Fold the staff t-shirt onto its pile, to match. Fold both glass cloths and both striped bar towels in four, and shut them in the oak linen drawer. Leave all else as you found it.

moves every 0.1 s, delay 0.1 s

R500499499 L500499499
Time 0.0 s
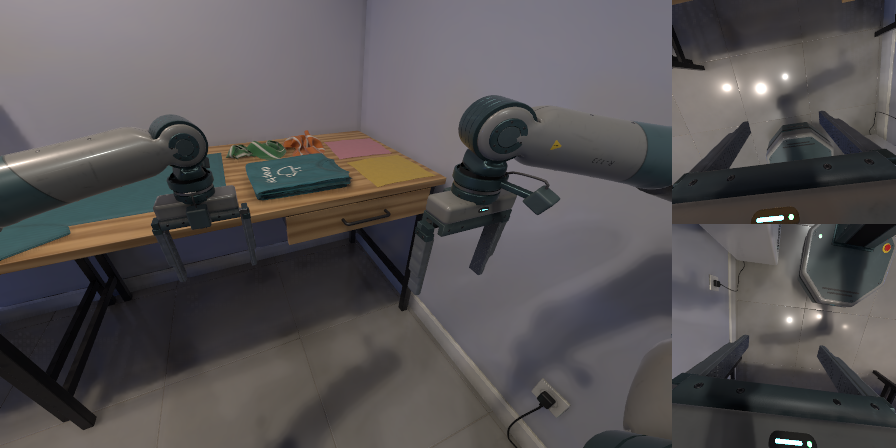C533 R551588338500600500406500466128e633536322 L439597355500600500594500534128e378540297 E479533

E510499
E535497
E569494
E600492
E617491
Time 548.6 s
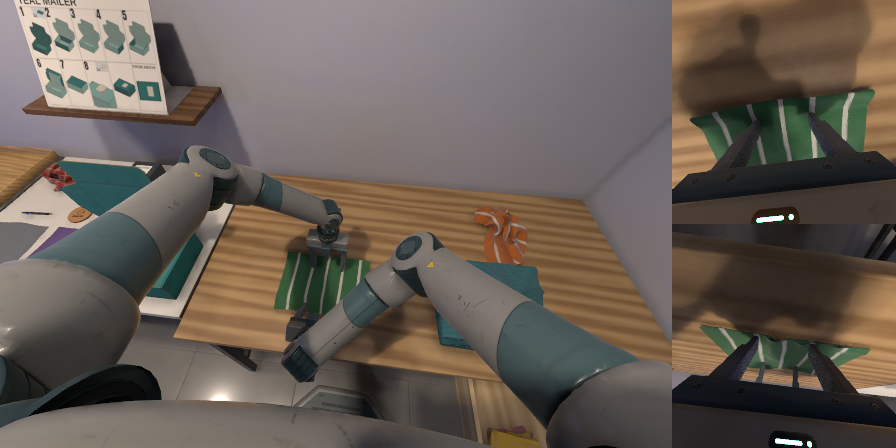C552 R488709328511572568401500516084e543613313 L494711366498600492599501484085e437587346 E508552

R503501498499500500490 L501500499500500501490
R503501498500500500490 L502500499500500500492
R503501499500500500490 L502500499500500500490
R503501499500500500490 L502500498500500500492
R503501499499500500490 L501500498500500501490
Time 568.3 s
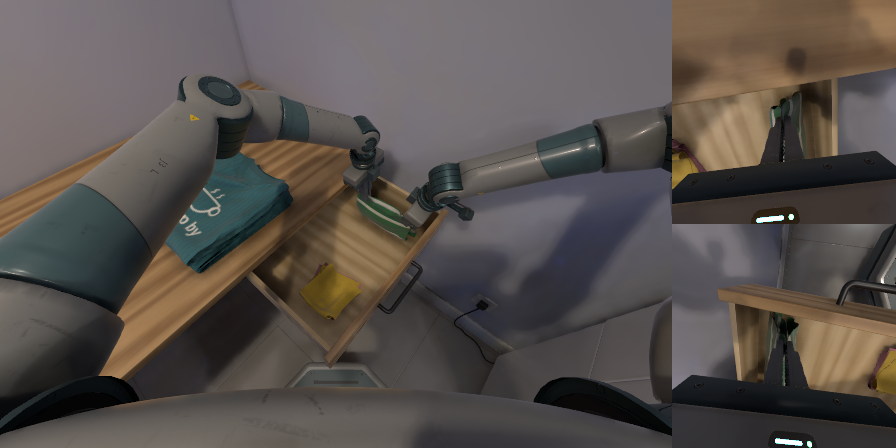C555 R553666367495594533434522428005e621554323 L524667392516598513565480573003e448560344 E500555

R489512488505500496500e493529502 L488511486504500496500
R489512488505501496500 L489511486504500496500
R489512488504500497500 L489512486504500496500e481509500
R488512488504500497500 L489512487504500497500e478514498
R489512488504500497500 L488512487503500497500e479516498
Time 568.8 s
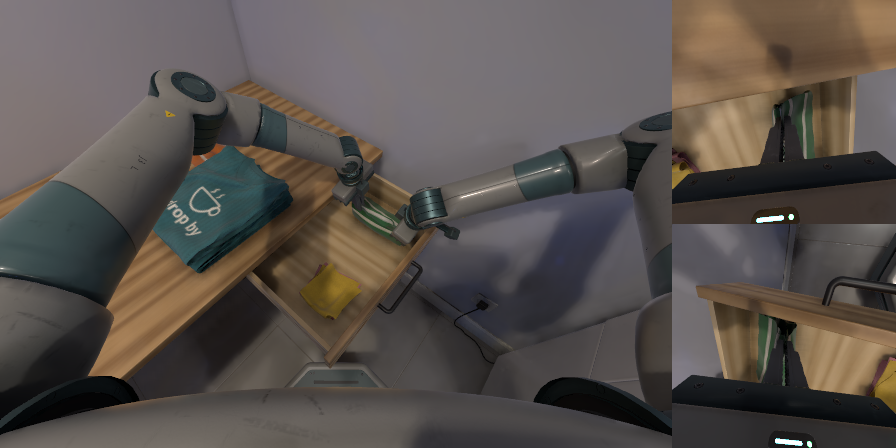C555 R548672362501592539436530430005e617565324 L520672386522596519564471571003e439561344 E500555

R489512487504500497500 L489512487503500497500
R489512487503500497500 L489512488503500497500
R489512488503500497500 L489512487503500498500e481516496
R489512488503500497500 L488512487502500498500e479521495
R489512487 L488511486502500498500e478522494
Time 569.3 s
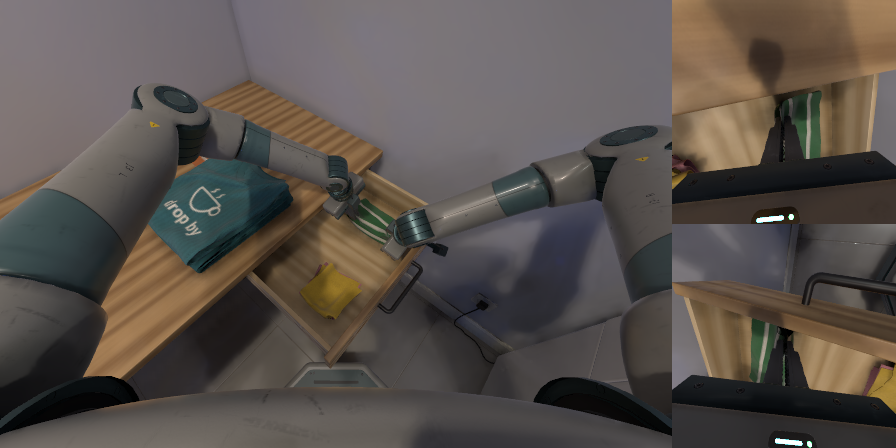C555 R543678356505590543437536431005e611573326 L515678381526594523563466570003e430567343 E500555

R489511487502500498500 L488511487502500498500e482516495
R489510487502501498500 L489510487503500498500e484514495
R490509488502501498500 L490509488e484516494
R492507490 L492506490502500499500e484519493
R494505493501500499500 L494504493501500499500e485517493
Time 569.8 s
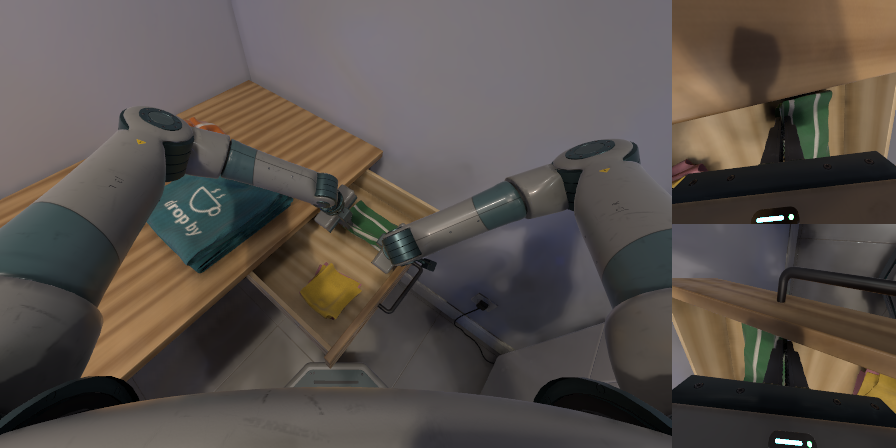C555 R539683351507589546438540433005e605580328 L510683376528592526562462569003e422574341 E500555

L496502496
hold
hold
hold
hold
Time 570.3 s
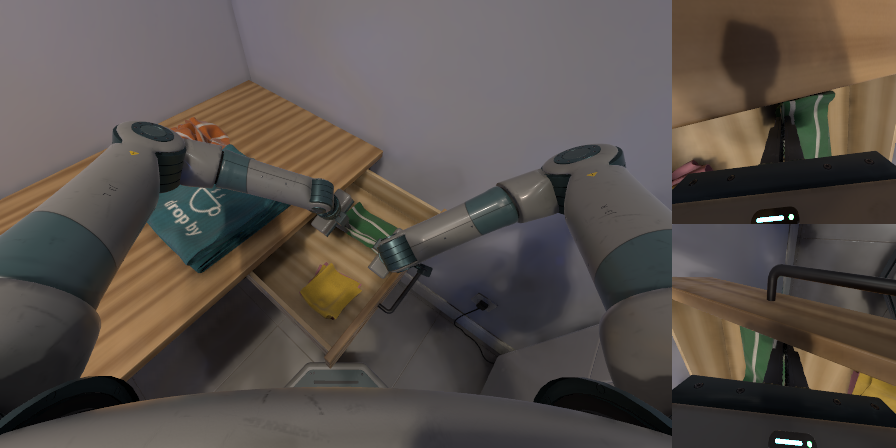C555 R538684350508588547438541433005e604581328 L509684375529592526561461569003e420577340 E500555

hold
L498499500
hold
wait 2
R499499498499500500510 L498499499500500500510
R498499497498500501518 L497498497499500501519
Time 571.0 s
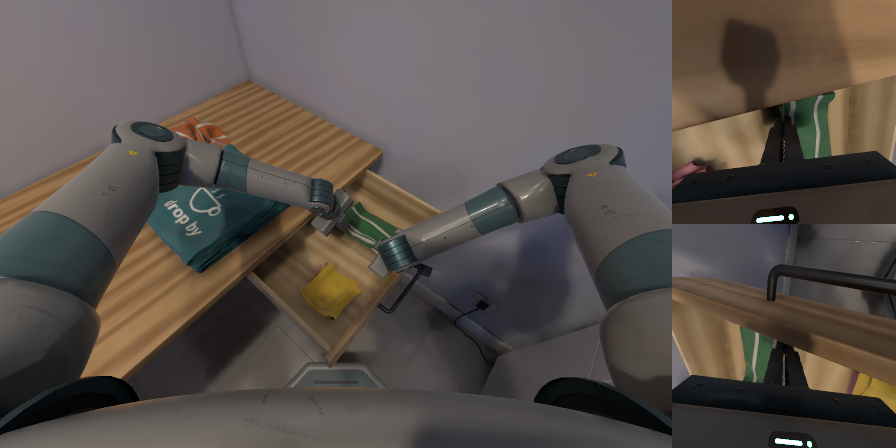C555 R538684350508588546438541433006e605581328 L509684375529592526561461569005e419577340 E500555

R496497495497500502500 L496497495497500503500
R495496494497500503505 L495496493496500504506
R494494493496500505500 L494495492495500505500
R493494492495500505500 L494494492495500505500
R493494492494500505500 L494493492494500505500
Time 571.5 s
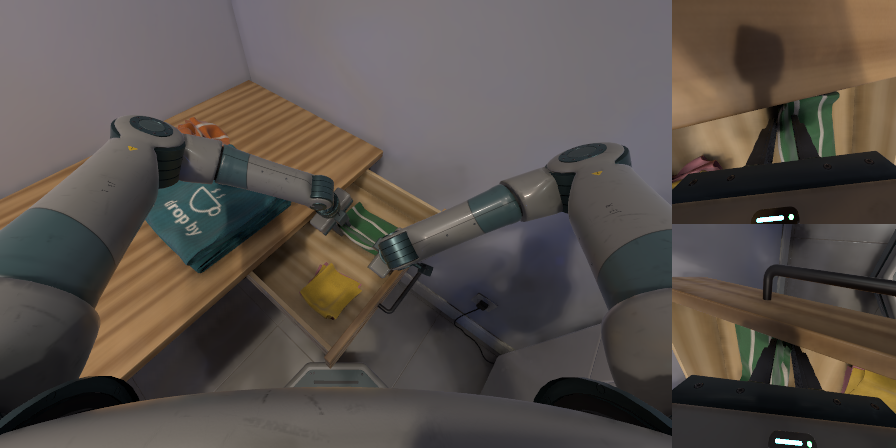C555 R536683348504591542436534431028e607579327 L507683373524595522563468571028e421573341 E500555

R492494491494499505500 L493494491494500505500
R493495491495500505500 L492495490494500504500
R492495491495500505503 L492495490495500504500
R492496491495500504500 L492495491496500504500e504493502
R492496491495500504500 L492496491496500504500e504492502
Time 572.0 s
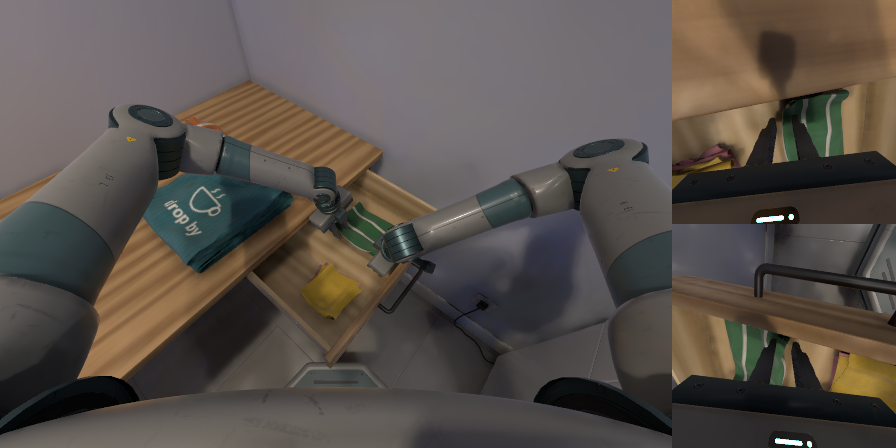C555 R533681345496594534434524428031e609577327 L504681369518597514565478573028e422569342 E500555

R492496490496500504500 L492496491496501504500
R492496490496500504500 L492496490495500504500
R492496490496500503500 L492496490496500504500
R492497491496500503500 L492496490496500504500
R492496491496500503500 L493496491496500503500
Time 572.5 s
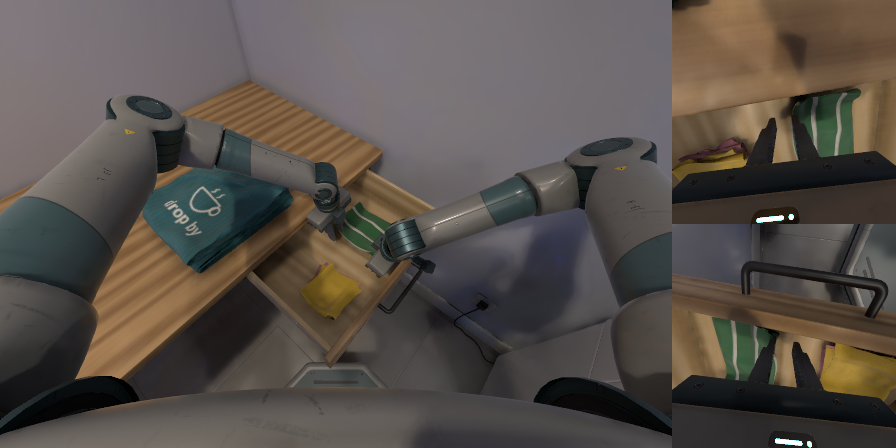C555 R529680341491596528433515427031e610576326 L500679366512599507566487574028e423567343 E500555

R493495492497499503500 L493495491496500503500
R494494492497499503500 L493493492497500503500
R494492492497500503500 L493492492497500503500
R494490493497500503500 L494490494497500503500
R494489493497500503500 L495489494497500502500
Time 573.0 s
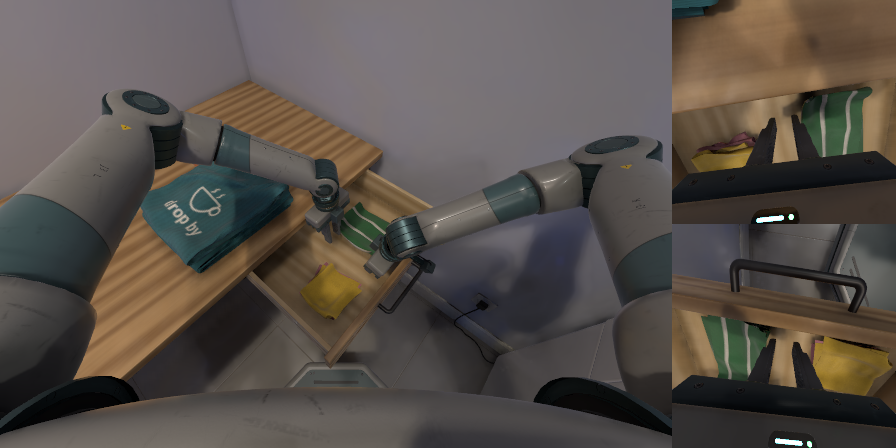C555 R526677337486596523433508426031e611574326 L497677362507600502567494574028e422564343 E500555

R496489495497500502500 L496488495497500502500
R497489496497500502500 L497488496497500502500
R498489497 L498489497498500502500
R498488497499500501500 L498489497
R498488497499500501500 L498488497499500501500
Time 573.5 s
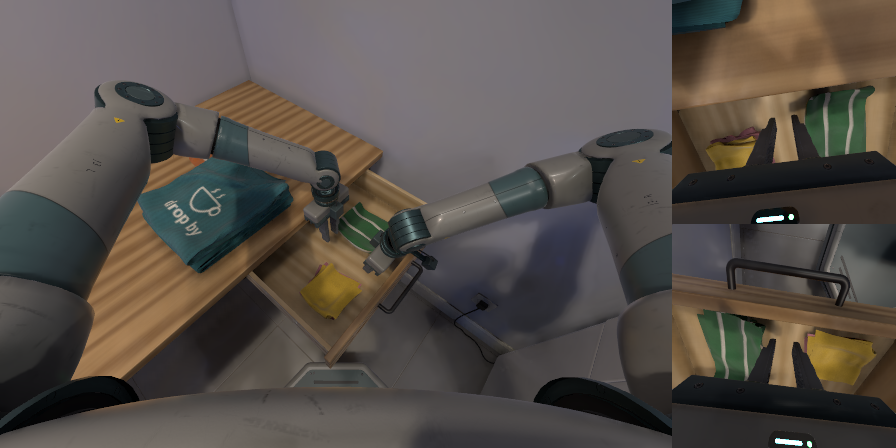C555 R525673336483597519433503426031e613571326 L496672361504600498567499574028e422561343 E500555

R499488497499500501500 L498487498499500501500
R499488498499500501500 L498488499499500501500e502492501
R499489499499500501500 L499489499499500501500e503493501
R499490499 L500491499499500501500e503493501
R499493499 L500493499
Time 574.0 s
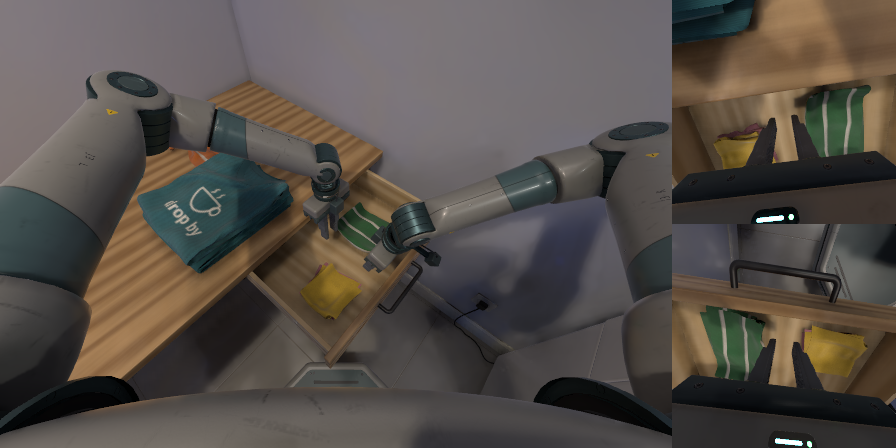C555 R525668335482597518433501426031e614568326 L495668360502600497567501574028e422558344 E500555

hold
hold
hold
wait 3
R498499499
hold
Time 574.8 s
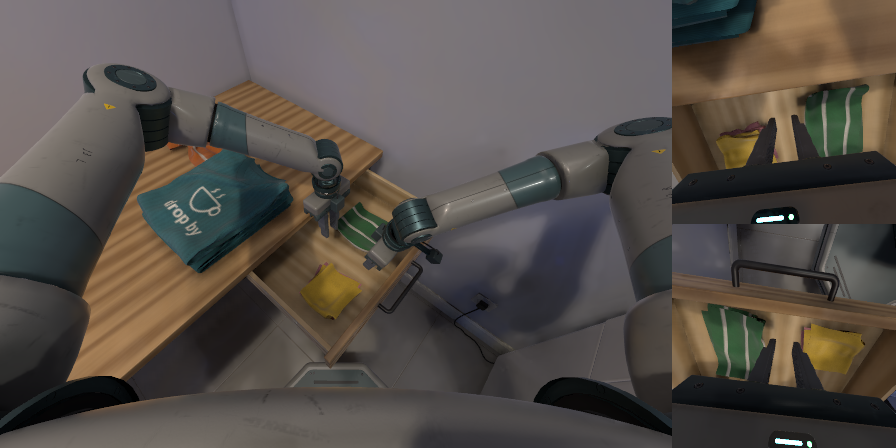C555 R524667335482597518433501426031e614567326 L496666360502600496567501574028e423557344 E500555

hold
hold
R501493500499501500500 L500493499
R502486501499502500500 L500486498500500500504
R504475503499504500500 L501474498
R505467505498506500503 L502466497
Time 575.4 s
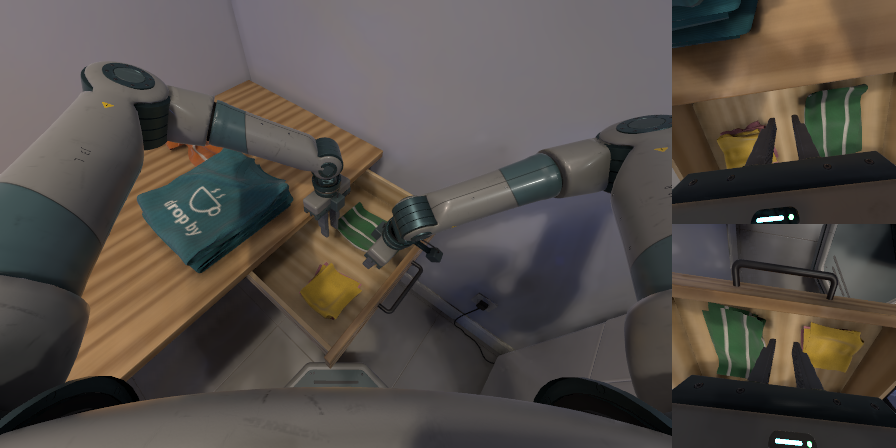C555 R525664336482597517432500427031e615564326 L496664360502600496567502574032e422554344 E500555

R508461507497508500500 L503459497
R509458509497509500500e509466497 L503458496500500500503e498473499
R511459510497510500500 L504459496500501500500
R512461512497512499503 L504462496500502500500
R514463514497514499500 L504465497500504501500
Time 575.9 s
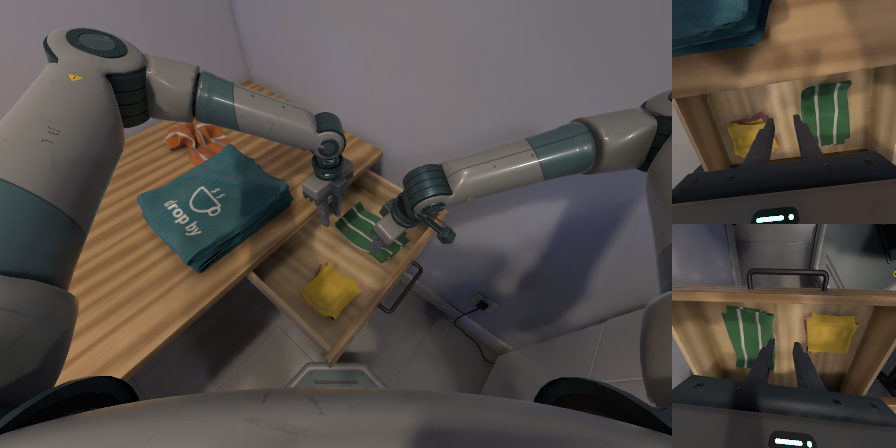C555 R529647340483597516423497436037e620551324 L497646359502600497567501574035e420542343 E500555

R515465516496517499500 L505467499500506501500
R518466518495518499500 L506468500500507501500
R520467520495519499504 L507470501500507500500
R521468522495519499500 L507471502500507500500
R523470523496519499500e508480491 L508472503501508500500e510484500
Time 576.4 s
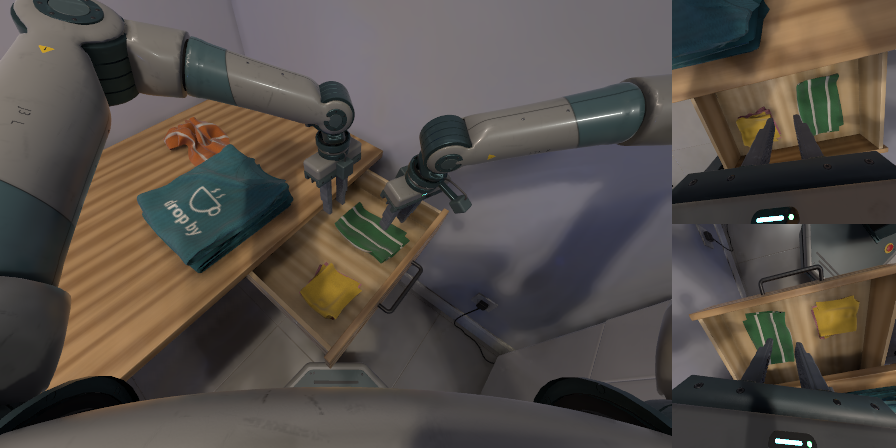C555 R537632348488598513409495459041e624541320 L500632359501600497574501568035e422535343 E500555

R523472523496519499500 L508475503501508501500
R523473523496519499503 L509476503501508501500
R522476522495519499500 L509479503500507501500
R521479522495519499500 L508481503501507500500
R518483520496518499500 L508485502501507500500
